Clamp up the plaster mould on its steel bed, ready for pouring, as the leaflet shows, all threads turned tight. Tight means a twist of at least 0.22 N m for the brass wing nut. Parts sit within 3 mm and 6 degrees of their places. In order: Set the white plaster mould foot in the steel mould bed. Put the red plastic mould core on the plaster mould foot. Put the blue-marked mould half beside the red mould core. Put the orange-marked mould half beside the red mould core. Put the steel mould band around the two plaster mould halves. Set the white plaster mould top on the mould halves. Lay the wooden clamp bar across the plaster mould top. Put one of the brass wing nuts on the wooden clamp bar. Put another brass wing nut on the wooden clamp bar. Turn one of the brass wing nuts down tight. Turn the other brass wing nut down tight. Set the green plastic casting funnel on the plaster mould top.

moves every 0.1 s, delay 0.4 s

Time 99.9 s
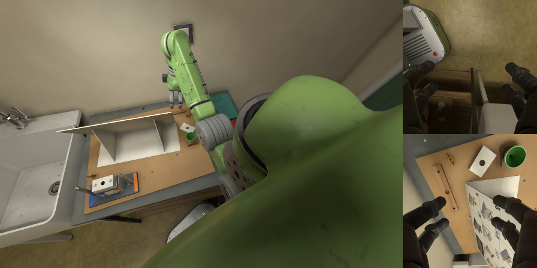C557 R472625380485599505506506400066t518459646i518541647m482541646r482459646e511596313 L401668181500600500405500468101t518558647i518442647m482442647r482559647e468616217

R490545491498519502500
R494533495499511501500
R498517498
R500505499
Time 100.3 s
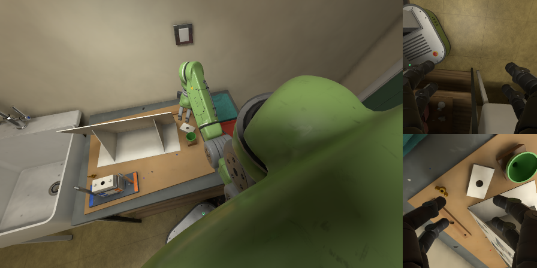C557 R479650378484598507471502404066t518459646i518541647m482541646r482459646e516615307 L401668182500600500405500468101t518558647i518442647m482442647r482559647e468616217

hold
hold
hold
hold
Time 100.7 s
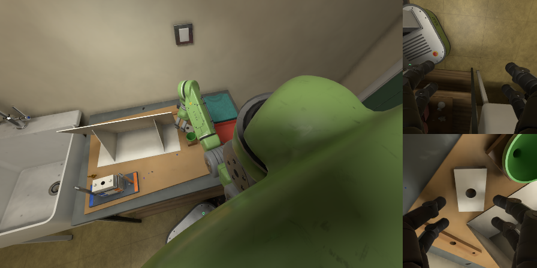C557 R476664376484598508453499412066t518459646i518541647m482541646r482459646e516623303 L401668181500600500405500468101t518558647i518442647m482442647r482559647e468616217

R500500499
hold
R500499499
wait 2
R500509498t500502500i500498500m500498500r500502500
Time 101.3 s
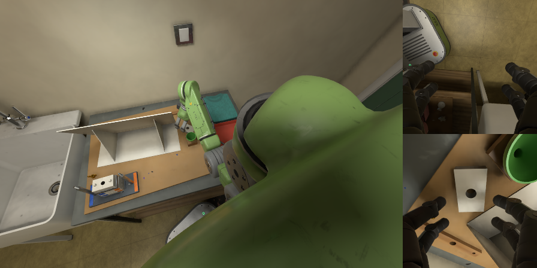C557 R476665376484598508453500412066t518459646i518541647m482541646r482459646e516623303 L401668182500600500405500468101t518558647i518442647m482442647r482559647e468616217

R499518497501500500500t500505500i500493500m500493500r500507500
R499522497t500502500i500498500m500498500r500502500
R500518498
R501511499i500502500
hold
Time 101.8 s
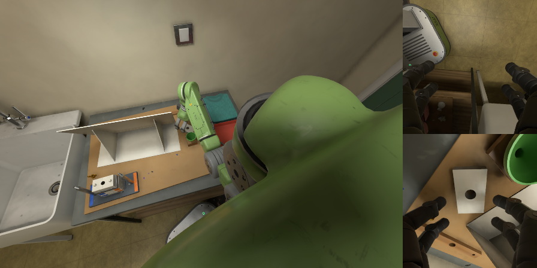C557 R476667376484598508453499412064t518460646i518540647m482540647r482460646e516624303 L401668182500600500405500468101t518558647i518442647m482442647r482559647e468616217

hold
hold
R500501500499500496500t500505500i500495500m500494500r500506500
R500501500497500494500t500511500i500489500m500489500r500511500
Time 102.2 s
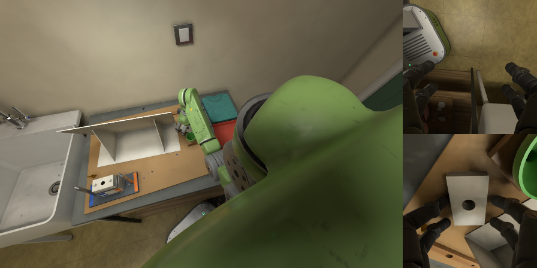C557 R476673376484598508453500411061t518462646i518538646m482538646r482462646e517627301 L401668182500600500405500468101t518558647i518442647m482442647r482559647e468616217

R500501500498500495500t500512500i500488500m500488500r500512500
Rt500503500i500496500m500496500r500504500
Rt500509497i500485496m500484496r500515496
Rt500518494i500473491m500472490r500527491
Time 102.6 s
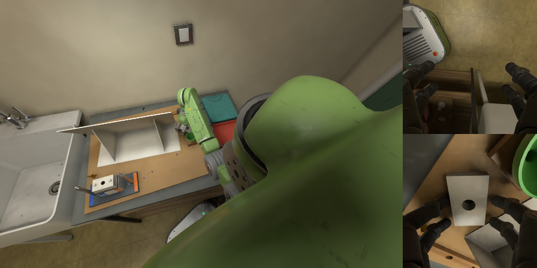C557 R476673376487599507453500412057t518464646i518537646m482536647r482464647e516626302 L401668182500600500405500468101t518558647i518442647m482442647r482559647e468616217

Rt500522492i500468488m500467487r500533487
Ri500469489m500468488r500532488
hold
R500497499
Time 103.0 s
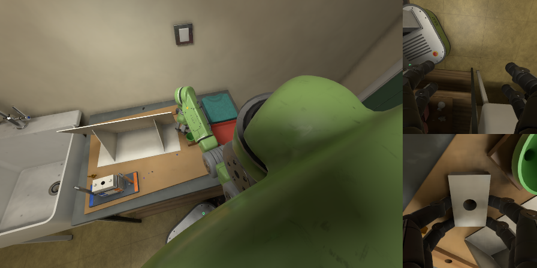C557 R476673376490599506453500412043t518471646i518530646m482530646r482470646e515625304 L401668182500600500405500468101t518558647i518442647m482442647r482559647e468616217

R501486500500499500500
R503472502500497500500
R508458506501490501500
R512448508502484502500
R509440510502480502500
R501437509502478501500
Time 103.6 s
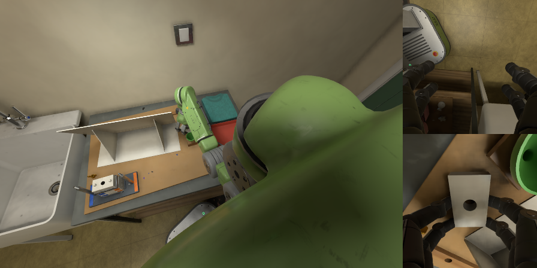C557 R476671375490599506454500411042t518472646i518529645m482529646r482471646e515625304 L401668181500600500405500468101t518558647i518442647m482442647r482559647e468616217

R488438505502479500500
R475442500501482500500
R463448493501486499500
R455453488501489499500
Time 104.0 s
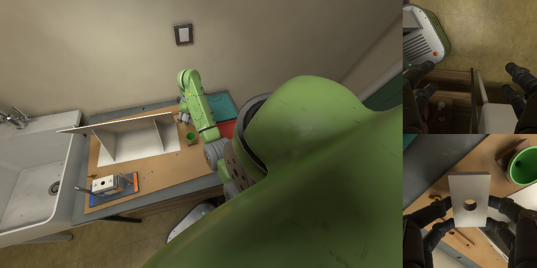C557 R479651379487599506472502404042t518472646i518529645m482529646r482471646e515615308 L401668181500600500405500468101t518558647i518442647m482442647r482559647e468616217

R451459482500492499500
R450463478500493499500
R450467472500494499500
R450471468500494499500
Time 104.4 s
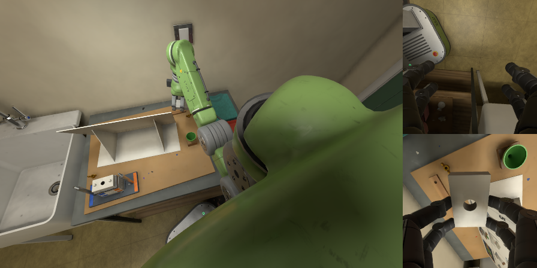C557 R470627379486599504498504400042t518472646i518529645m482529646r482471646e509598314 L401668181500600500405500468101t518558647i518442647m482442647r482559647e468616217

R451476463500495499500
R454480459500495499500
R456484454500495499500
R458488451500496500500
